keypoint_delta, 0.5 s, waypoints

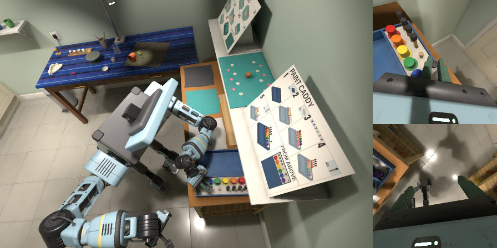R -213 893 35, 0 100 0, -49 0 -87, 110. L 0 1017 228, 59 65 -49, -66 4 -75, 15. Base. Camera 1127, -10 84 53, 99 12 0

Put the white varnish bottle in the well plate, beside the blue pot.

R500500500 L500511500503499504497500496 B500500500
